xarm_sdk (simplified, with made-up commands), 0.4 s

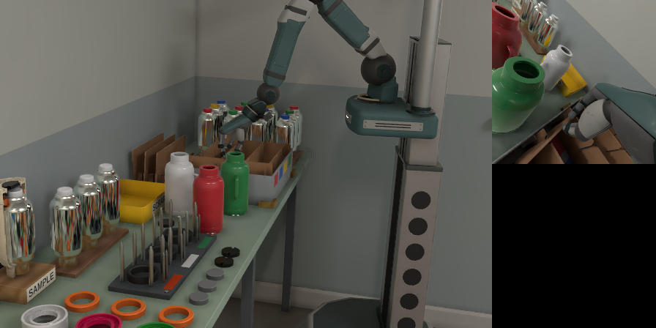R 528 136 141, 3 5 -100, 98 19 4, 3, tips 15 34 124, 16 60 125, 7 44 74. Base. Camera 312 2149 689, 8 -96 -27, -100 -9 4
arm.set_servo_cartesian([527.9, 136.4, 140.6, 177.7, -2.4, 101.3])
arm.set_gripper_position(28)
arm.move_thumb(15.3, 33.6, 123.6)
arm.move_index(15.7, 60.0, 125.5)
arm.move_middle(6.5, 43.6, 74.1)
base.move(0.0, 0.0, 0.0)

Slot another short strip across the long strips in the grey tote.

arm.set_servo_cartesian([527.8, 136.3, 127.8, 177.8, -2.4, 101.4])
arm.set_gripper_position(35)
arm.move_thumb(15.3, 33.3, 124.8)
arm.move_index(15.3, 60.5, 125.8)
arm.move_middle(6.5, 43.5, 74.1)
